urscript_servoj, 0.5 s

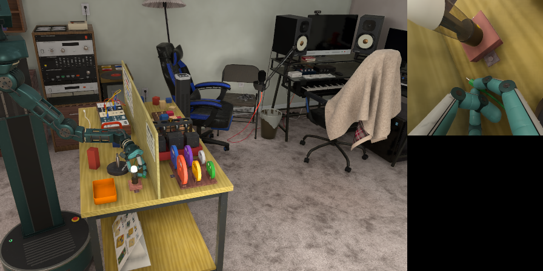R joints -64 34 53 -78 -55 -94, 485 463 840, 61 10 -79, -77 -13 -62, 19, tips 0 29 103, 5 3 147, -17 10 152. Torso joints 656. Base. Camera 1860 -68 1792, -75 49 -45, 54 84 3
servoj([-1.1169, 0.5936, 0.9175, -1.3610, -0.9522, -1.6468])
rq_move(222)
set_thumb([0.000, 0.029, 0.103])
set_index([0.005, 0.003, 0.147])
set_middle([-0.017, 0.010, 0.152])
set_torso([0.656])
set_base([0.000, 0.000, 0.0000])

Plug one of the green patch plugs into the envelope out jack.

servoj([-1.1176, 0.5923, 0.9163, -1.3629, -0.9524, -1.6442])
rq_move(235)
set_thumb([0.000, 0.029, 0.105])
set_index([-0.002, -0.001, 0.143])
set_middle([-0.007, 0.004, 0.149])
set_base([0.000, 0.000, -0.0005])
